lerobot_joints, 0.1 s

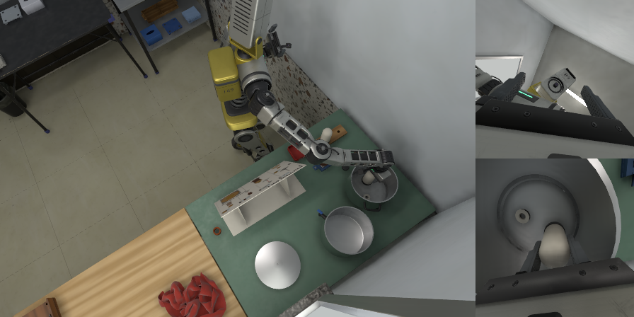R joints 65 55 -76 47 -95 75 152, 491 -522 80, 0 0 -100, -32 95 0, 47. L joints -31 -3 7 128 -28 82 3, 219 149 366, 10 -47 88, -10 87 47, 110. Torso joints 463. Base. Camera -82 -913 1525, -1 40 -92, 97 -20 -10
{"right_j1.pos": 65.1, "right_j2.pos": 55.5, "right_j3.pos": -76.2, "right_j4.pos": 46.9, "right_j5.pos": -95.3, "right_j6.pos": 75.4, "right_j7.pos": 151.8, "right_grip.pos": 43, "left_j1.pos": -31.5, "left_j2.pos": -2.9, "left_j3.pos": 6.7, "left_j4.pos": 127.8, "left_j5.pos": -27.5, "left_j6.pos": 82.2, "left_j7.pos": 3.2, "left_grip.pos": 100, "t1.pos": 462.7, "forward.pos": 0.0, "left.pos": 0.0, "turn_left.pos": 0.0}

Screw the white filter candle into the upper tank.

{"right_j1.pos": 65.0, "right_j2.pos": 55.3, "right_j3.pos": -76.1, "right_j4.pos": 46.6, "right_j5.pos": -95.3, "right_j6.pos": 75.3, "right_j7.pos": 153.6, "right_grip.pos": 34, "left_j1.pos": -31.4, "left_j2.pos": -2.9, "left_j3.pos": 6.7, "left_j4.pos": 127.8, "left_j5.pos": -27.5, "left_j6.pos": 82.1, "left_j7.pos": 3.2, "left_grip.pos": 100, "t1.pos": 462.7, "forward.pos": -0.2, "left.pos": 0.0, "turn_left.pos": 0.0}
